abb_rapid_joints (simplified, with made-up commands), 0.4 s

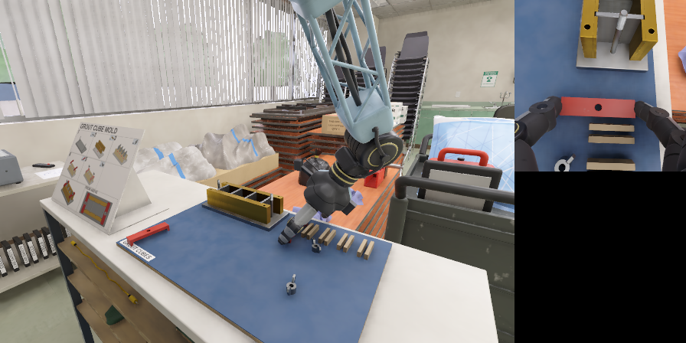R joints 20 59 12 82 25 56 -40, 795 -14 893, -9 54 -84, 98 18 1, 93, tips 0 -62 176, 30 116 164, 0 54 178, -30 116 165. Torso joints 581. Camera 338 -356 1220, 65 70 -31, 73 -68 -2
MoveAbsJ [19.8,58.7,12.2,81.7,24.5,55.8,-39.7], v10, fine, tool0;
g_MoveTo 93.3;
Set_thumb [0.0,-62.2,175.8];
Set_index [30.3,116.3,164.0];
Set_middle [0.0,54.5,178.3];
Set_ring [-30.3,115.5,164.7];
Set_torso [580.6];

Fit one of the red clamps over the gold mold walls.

MoveAbsJ [19.8,57.2,12.5,82.6,24.7,56.0,-39.4], v40, fine, tool0;
g_MoveTo 78.4;
Set_thumb [0.0,-32.3,172.9];
Set_index [30.3,103.5,172.5];
Set_middle [0.0,15.5,170.4];
Set_ring [-30.3,105.6,171.1];
